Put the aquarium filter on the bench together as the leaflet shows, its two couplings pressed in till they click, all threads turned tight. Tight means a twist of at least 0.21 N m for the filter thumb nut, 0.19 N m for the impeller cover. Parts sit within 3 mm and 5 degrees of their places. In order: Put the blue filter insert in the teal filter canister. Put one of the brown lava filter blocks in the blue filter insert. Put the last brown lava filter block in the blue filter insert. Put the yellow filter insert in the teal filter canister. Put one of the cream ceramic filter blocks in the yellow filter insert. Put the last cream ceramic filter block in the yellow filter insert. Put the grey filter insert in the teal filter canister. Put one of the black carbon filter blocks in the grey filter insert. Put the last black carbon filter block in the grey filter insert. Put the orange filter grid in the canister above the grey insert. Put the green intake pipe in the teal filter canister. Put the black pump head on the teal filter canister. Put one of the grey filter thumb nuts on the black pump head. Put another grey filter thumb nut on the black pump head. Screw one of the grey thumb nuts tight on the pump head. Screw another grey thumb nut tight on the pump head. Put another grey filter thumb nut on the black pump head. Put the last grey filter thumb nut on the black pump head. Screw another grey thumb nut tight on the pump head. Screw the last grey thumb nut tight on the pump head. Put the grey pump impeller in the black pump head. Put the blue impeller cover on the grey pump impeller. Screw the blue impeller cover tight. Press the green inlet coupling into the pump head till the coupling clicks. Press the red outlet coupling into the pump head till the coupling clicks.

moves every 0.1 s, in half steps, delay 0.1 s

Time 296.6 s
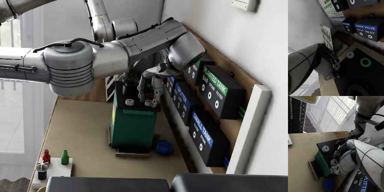C523 R521596466500600500438500579030t515528635i525573635m507574636r489544571e469551398 L499596512500600500497500400030t515473635i526427636m507426635r489457571e442517548

Rt501506500i500495500m500495500 L498496500500502500500t501494500i500506500m500505500
R496496502500502500500m500495500 L498496500500504500500
R498498502500504500500t500503499i500500499m500499500 Lt500499500i499501500m500501500
R496498502500508500500t501510497i500499499m500498498r500500499 L496498502500506500500t500494498i499502499m500501499r500500499
R496498502500532500500t501504499i500500501m500499500r500500501 L496498502500532500500t501487496i499505498m500504498r500500497
